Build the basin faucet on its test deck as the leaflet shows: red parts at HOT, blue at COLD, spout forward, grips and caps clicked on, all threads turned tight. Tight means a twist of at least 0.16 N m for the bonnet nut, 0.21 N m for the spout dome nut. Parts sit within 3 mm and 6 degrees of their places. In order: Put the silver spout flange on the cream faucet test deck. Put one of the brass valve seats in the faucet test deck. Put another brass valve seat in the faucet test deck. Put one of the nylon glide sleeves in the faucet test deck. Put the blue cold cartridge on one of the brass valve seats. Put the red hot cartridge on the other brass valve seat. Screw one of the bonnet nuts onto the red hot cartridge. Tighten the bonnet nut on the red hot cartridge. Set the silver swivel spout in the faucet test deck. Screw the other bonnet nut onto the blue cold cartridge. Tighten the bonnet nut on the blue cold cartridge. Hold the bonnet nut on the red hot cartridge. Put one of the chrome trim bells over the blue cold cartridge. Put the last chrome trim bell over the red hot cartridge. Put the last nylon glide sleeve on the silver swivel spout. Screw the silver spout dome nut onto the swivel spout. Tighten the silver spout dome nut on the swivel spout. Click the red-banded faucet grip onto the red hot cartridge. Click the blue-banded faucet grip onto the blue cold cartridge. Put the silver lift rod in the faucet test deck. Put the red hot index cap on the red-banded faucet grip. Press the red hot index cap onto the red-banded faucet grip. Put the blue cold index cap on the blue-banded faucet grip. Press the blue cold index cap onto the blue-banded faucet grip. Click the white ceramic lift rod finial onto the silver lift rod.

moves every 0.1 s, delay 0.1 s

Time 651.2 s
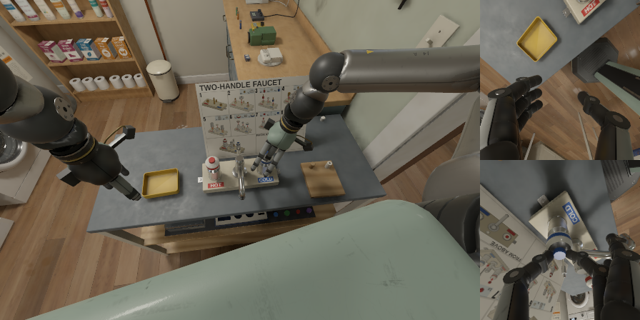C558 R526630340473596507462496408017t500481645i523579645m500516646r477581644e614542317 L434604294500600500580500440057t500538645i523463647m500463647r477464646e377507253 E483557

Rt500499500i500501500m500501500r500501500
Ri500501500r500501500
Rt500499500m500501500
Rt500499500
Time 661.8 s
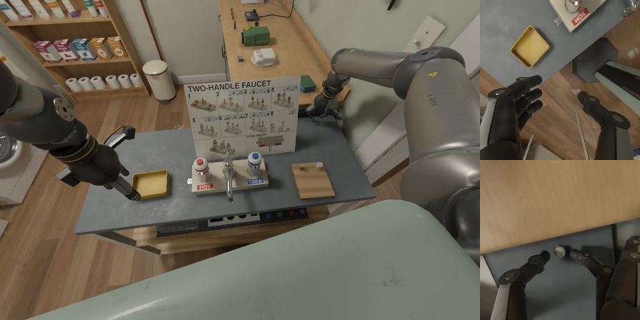C558 R594658412504598519600496497031t500475645i523601631m500524646r477601631e593554330 L434604294500600500580500440057t500538645i523463647m500463647r477464646e377507252 E483557

R499506498
R499505498
R500503498
hold
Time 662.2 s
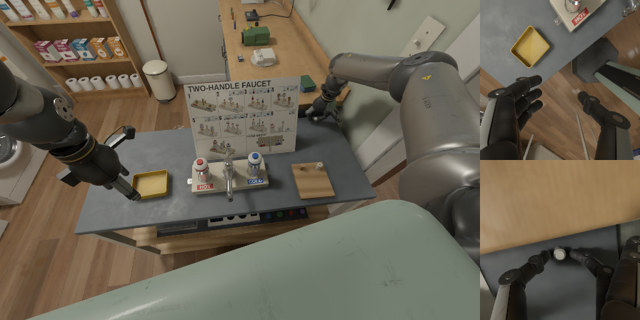C558 R594662412505598519600495498031t500475645i523601631m500524646r477601631e592556330 L434604294500600500580500440057t500538645i523463647m500463647r477464646e377507252 E483557

hold
Rt500501500i500501498m500499500r500502498
Rt500505500m500495500
hold
Rt500505500m500495500r500502498
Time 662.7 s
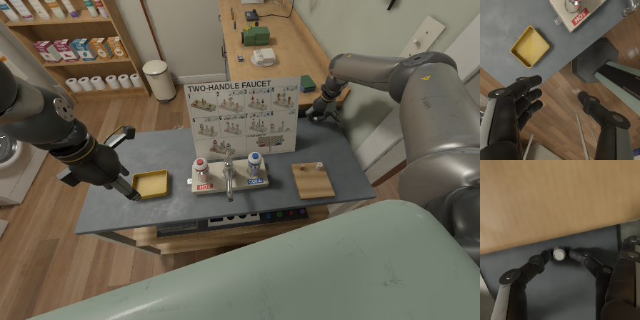C558 R594662412505598519600495498027t500477645i523599632m500522646r477601631e592557330 L434604294500600500580500440057t500538645i523463647m500463647r477464646e377507252 E483557

Rt500505500m500495500
Rt500505500m500495500
Rt500505500m500495500
Rt500501500m500499500
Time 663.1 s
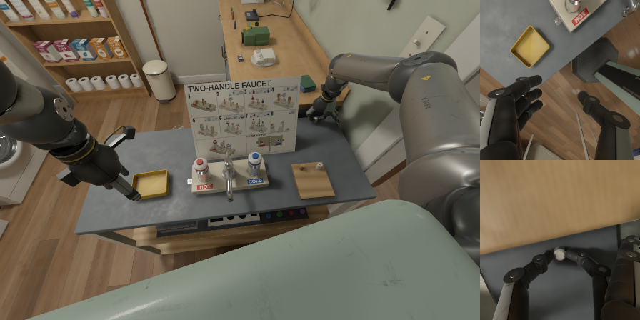C558 R594662412505598519600495498017t500482645i523598633m500517647r477600631e592557330 L434604294500600500580500440057t500538645i523463647m500463647r477464646e377507252 E483557

Rt500504498i500503497m500493497r500501499
Rt500507497i500501500m500487495r500498501
Rt500510496i500497502m500484493r500495504
Ri500495504r500494505
Rt500511496i500494505m500485494r500495504
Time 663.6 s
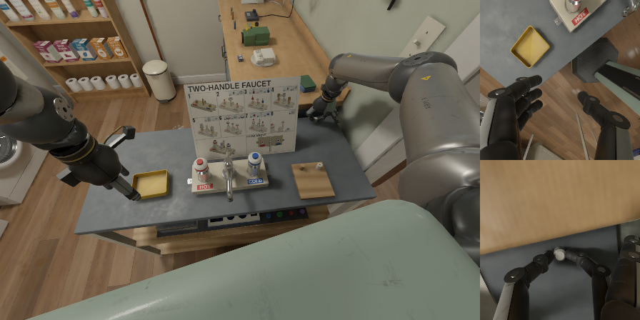C558 R594662412505598519600495498015t500483645i523597634m500515646r477596635e592557330 L434604294500600500580500440057t500538645i523463647m500463647r477464646e377507252 E483557

Ri500493505r500497502
Rr500497502
Rt500510496
Ri500496502r500497502
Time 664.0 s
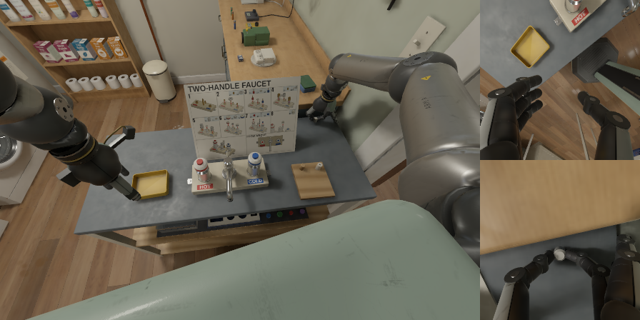C558 R594662412505598519600495498014t500483645i523589640m500515646r477590639e592557330 L434604294500600500580500440057t500538645i523463647m500463647r477464646e377507252 E483557

hold
R499498498i500496502
Ri500495502
hold
Ri500495502
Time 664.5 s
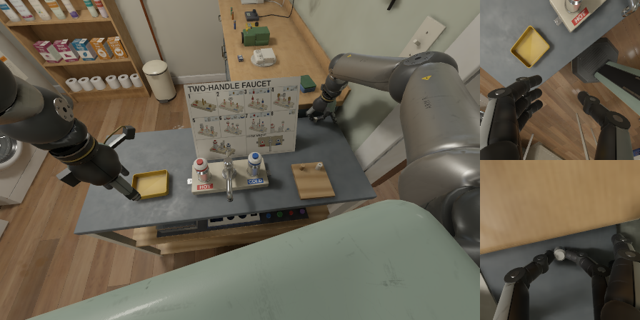C558 R594662412505598519600495498014t500483644i523583643m500515646r477587641e592557330 L434604294500600500580500440057t500538645i523463647m500463647r477464646e377507252 E483557

Ri500496502
R500494498
R499487498
R497478494501499500500
R495469488500497500500
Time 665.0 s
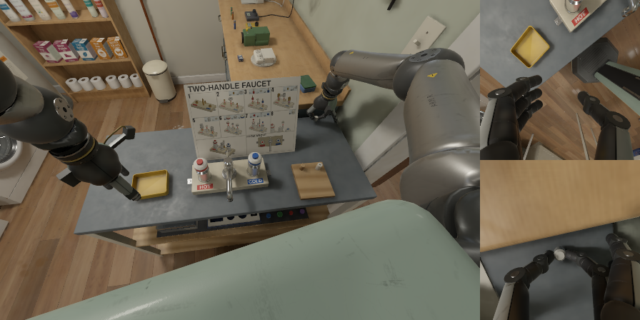C558 R594658412505598519600495498014t500483644i523578645m500515646r477587641e593555330 L434604294500600500580500440057t500538645i523463647m500463647r477464646e377507252 E483557

R493462480500496500500
R489459473500496500500
R484460468500496500500
R478462466499495500500
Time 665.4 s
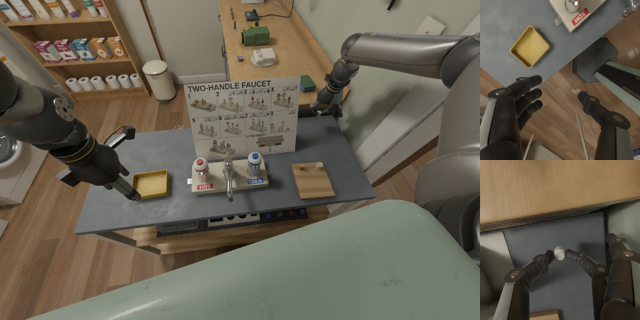C558 R590643403504598520600495503014t500483644i523578645m500515646r477587641e605544323 L434604294500600500580500440057t500538645i523463647m500463647r477464646e377507252 E483557

R473467466499494500500
R467472466499494500500
R463478467499494500500
R459482467499494501500
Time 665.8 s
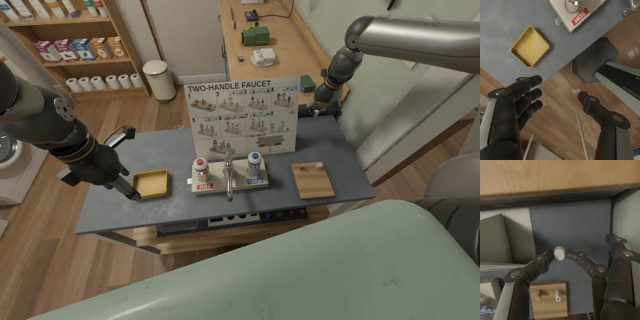C558 R578629389502598520599495512014t500483644i523578645m500515646r477587641e614537316 L434604294500600500580500440057t500538645i523463647m500463647r477464646e377507253 E483557

R457486469499494501500
R455490470499494500500e488490508
R453494472499494500500
R452497473500493500500
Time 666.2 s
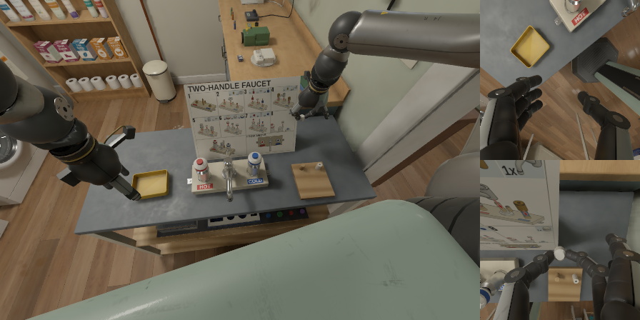C558 R559624376500598520598495521014t500483644i523578645m500515646r477587641e613534316 L434604294500600500580500440057t500538645i523463647m500463647r477464646e377507253 E483557

R452498473500493500500
R452499473499494500500
R452499474499494501500
R452499475500494501500e467492517
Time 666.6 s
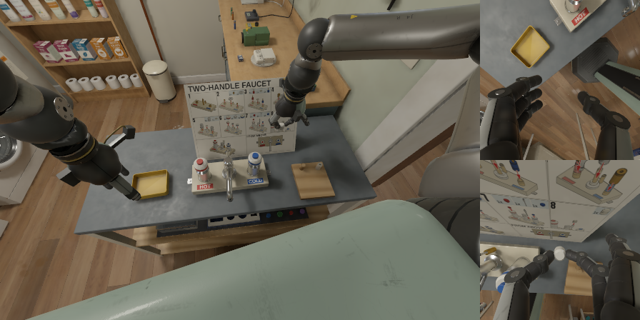C558 R538624365499598520595495530014t500483644i523578645m500515646r477587641e605531322 L434604294500600500580500440057t500538645i523463647m500463647r477464646e377507253 E483557

R453499475500494500500
R453499474500494500500
R453499474500494500500
R453499475500494501500
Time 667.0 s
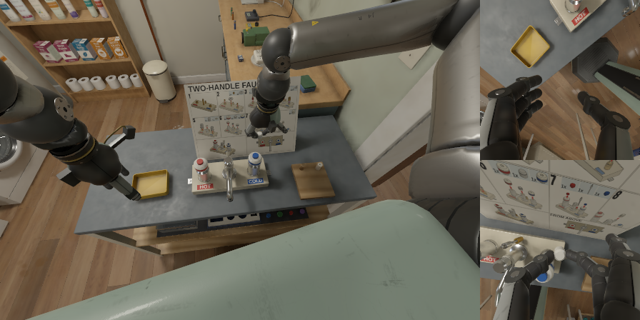C558 R518624354497598520592495539014t500483644i523578645m500515646r477587641e590528329 L434604294500600500580500440057t500538645i523463647m500463647r477464646e378507253 E483557

R456500476499494501500
R462501479500495500500e462497508
R469503483500496500500e466497505
R476505486500496501500
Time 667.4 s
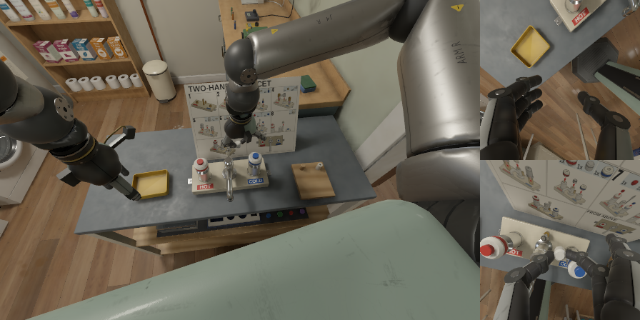C558 R500624345495598519589495546014t500483644i523578645m500515646r477587641e573527334 L434604294500600500580500440057t500538645i523463647m500463647r477464646e378507253 E483557

R484506490500496501500
R491506494
R497505497500499500500
hold
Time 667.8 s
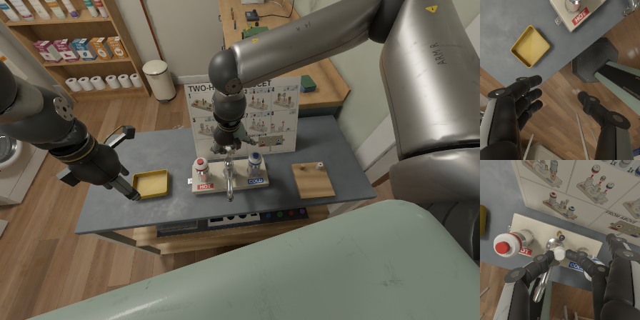C558 R493627342494598519587496550014t500483644i523578645m500515646r477587641e564528335 L434604294500600500580500440057t500538645i523463647m500463647r477464646e378507253 E483557

hold
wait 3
R501500500
hold
hold
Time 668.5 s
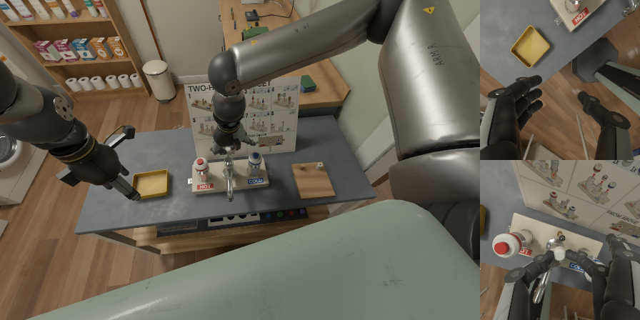C558 R493628342494598519587496550014t500483644i523578645m500515646r477587641e564528335 L434604294500600500580500440057t500538645i523463647m500463647r477464646e378507253 E483557

R501499499
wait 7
R500499501
R500500504499500499500
R499500505498500498500
R499500505498500498500
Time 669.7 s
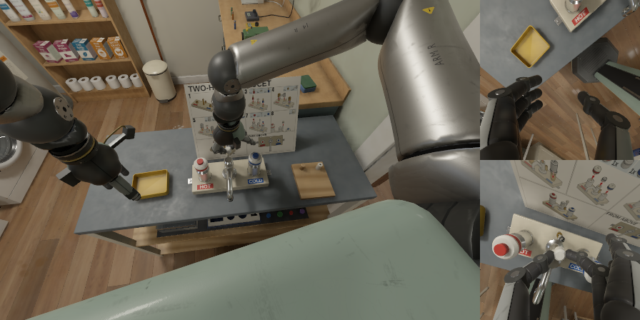C558 R493628343495598518586495550014t500483644i523578645m500515646r477587641e564528336 L434604294500600500580500440057t500538645i523463647m500463647r477464646e378507253 E483557

R499500505498500499500
R499500504497500499500
R499499504497499498500
R499500505498499498500
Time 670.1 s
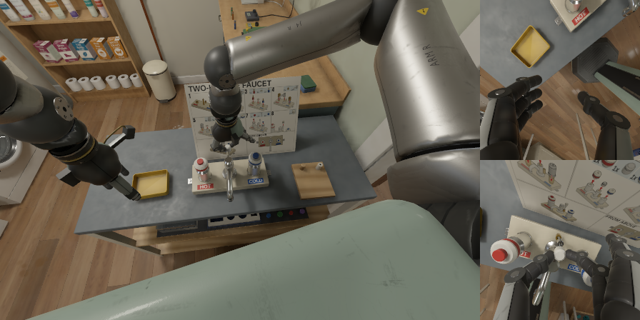C558 R492628345497599515586495550014t500483644i523578645m500515646r477587641e562529336 L434604294500600500580500440057t500538645i523463647m500463647r477464646e378507252 E483557

R499501505498500498500
R500502504498500498500
R501503502
R501504499499500499500
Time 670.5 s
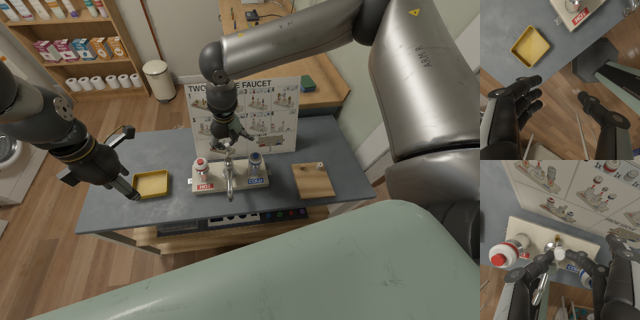C558 R492629347500599511586494551014t500483644i523578645m500515646r477587641e559529336 L434604294500600500580500440057t500538645i523463647m500463647r477464646e378507252 E483557

R500504498
R500504498
R499504498500500500500
R499504498
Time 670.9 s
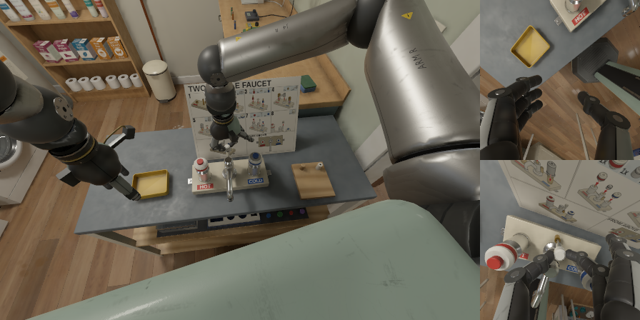C558 R491631347501599510586494551014t500483644i523578645m500515646r477587641e558531336 L434604294500600500580500440057t500538645i523463647m500463647r477464646e378507252 E483557

R500505498
R501505499
R501499499
hold
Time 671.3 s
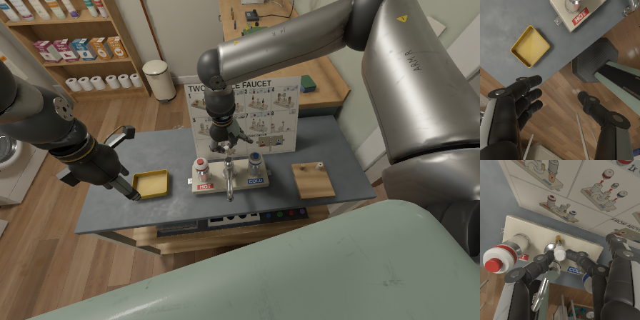C558 R491632347501599510586494551014t500484644i523578645m500515646r477587641e557532336 L434604294500600500580500440057t500538645i523463647m500463647r477464646e378507253 E483557

hold
hold
hold
hold
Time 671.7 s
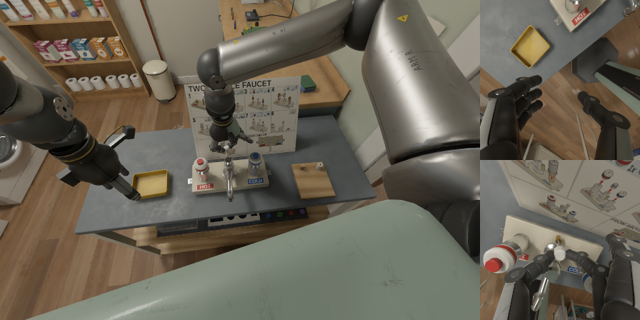C558 R491632347501600510586494551014t500483644i523578645m500515646r477587641e557531336 L434604294500600500580500440057t500538645i523463647m500463647r477464646e378507252 E483557

hold
R502501499t500518492i500503499m500472487r500502499
R502503499t500528485m500460474
R501504499t500529484i500501499m500458472
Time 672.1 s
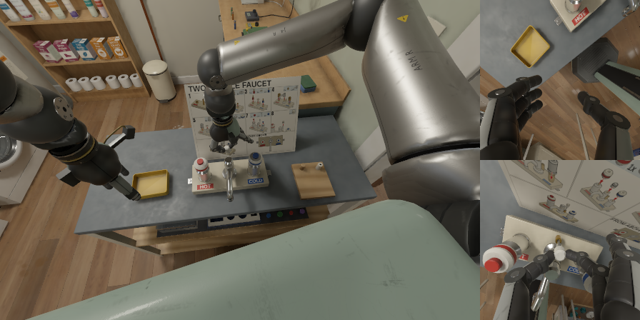C558 R491632347501599510586494551013t500484644i523580644m500515646r477588640e557531336 L434604294500600500580500440057t500538645i523463647m500463647r477464646e378507253 E483557

R501505499t500529484i500498500m500458472
R501507499i500498501
R501508499
R502508499i500499501
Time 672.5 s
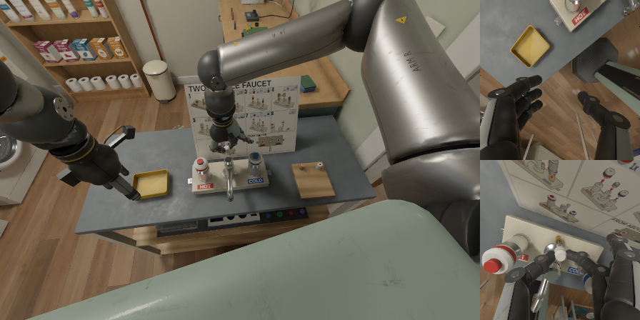C558 R491633347501599510586494551012t500485643i523579644m500515646r477589640e557532337 L434604294500600500580500440057t500538645i523463647m500463647r477464646e378507253 E483557

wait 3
R502504499t500523489i500499500m500463479r500499500
R502501499t500517492i500498501m500471485
Rt500512496m500478491
Rt500510497i500499500m500482493
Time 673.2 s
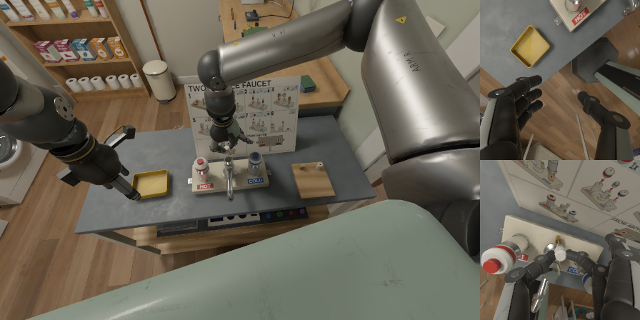C558 R491633347501599510586494551013t500485643i523577645m500515646r477586642e557532337 L434604295500600500580500440057t500538645i523463647m500463647r477464646e378507253 E483557

Rt500508498m500485495
R501502499t500507498i500501499m500488496r500505497
Rt500506498m500490497
Rt500505498m500491497
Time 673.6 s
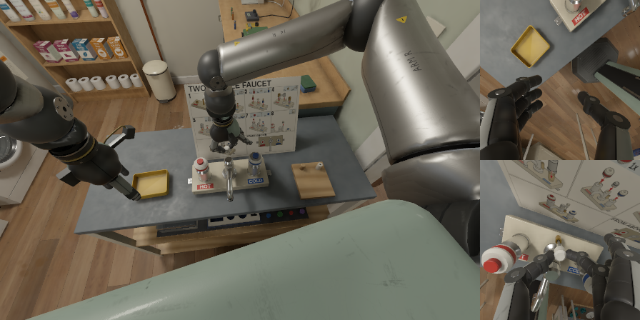C558 R491633347501599510586494551014t500484644i523576646m500515646r477583644e557532337 L434604294500600500580500440057t500538645i523463647m500463647r477464646e378507253 E483557

Ri500502500m500492498r500504497
R501501499t500504499i500503499r500504497
R501500499i500504498m500493498r500504497
R501500498i500504498r500506496
R501500497i500504498
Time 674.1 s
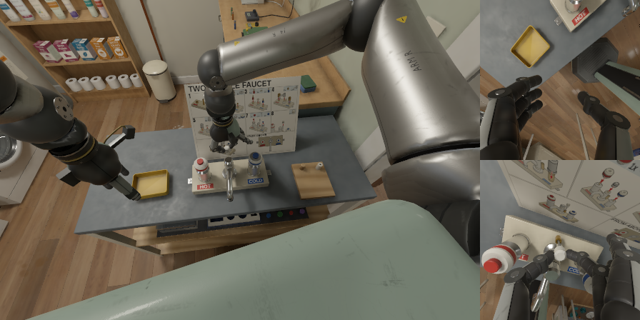C558 R491633347501600510586494551015t500483644i523580644m500516646r477586642e557532337 L434604294500600500580500440057t500538645i523463647m500463647r477464646e378507253 E483557

Rt500504499i500503498r500506496
Rt500503499i500502499m500495498r500503498
Rt500501500i500499500m500498500r500499500
Rt500499500i500498501m500501500r500498502
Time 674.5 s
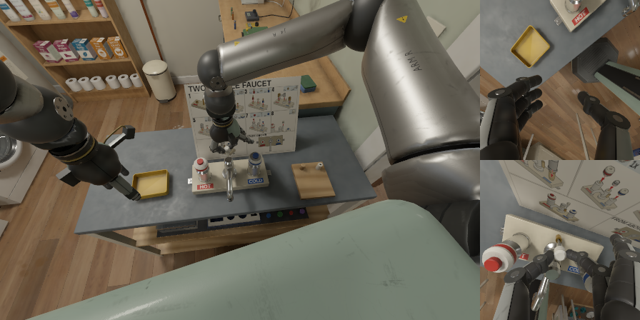C558 R491633346501600510586494551015t500483644i523583642m500516646r477590640e557532336 L434604294500600500580500440057t500538645i523463647m500463647r477464646e378507253 E483557

Ri500498501
Rt500499500m500501500
Rt500499500m500501500
R501500499t500496500m500503500r500498501
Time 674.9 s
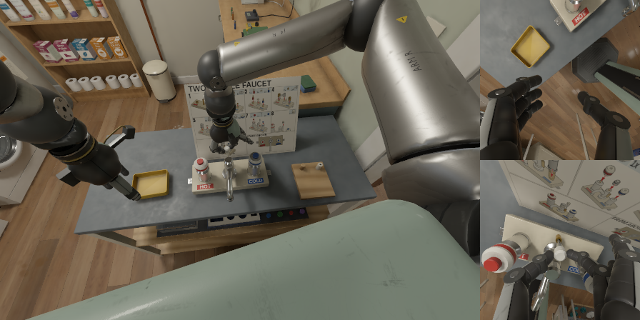C558 R491633346501600510586494551018t500482645i523582643m500518647r477587641e557532336 L434604294500600500580500440057t500538645i523463647m500463647r477464646e378507252 E483557

Rt500495500i500507496m500505500r500504497
Ri500512493m500504500r500511493
Rt500497500i500513492r500513491
Ri500512492r500512491
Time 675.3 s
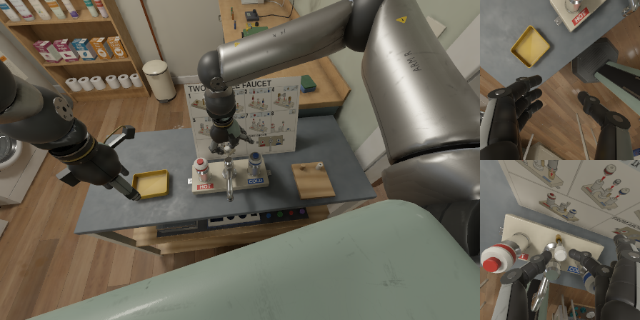C558 R491633346501600510586494551027t500477645i523590639m500522647r477592637e557532336 L434604294500600500580500440057t500538645i523463647m500463647r477464646e378507252 E483557

Ri500510493r500507494
Rt500499500i500507494r500504496
Ri500504496
Rr500504496
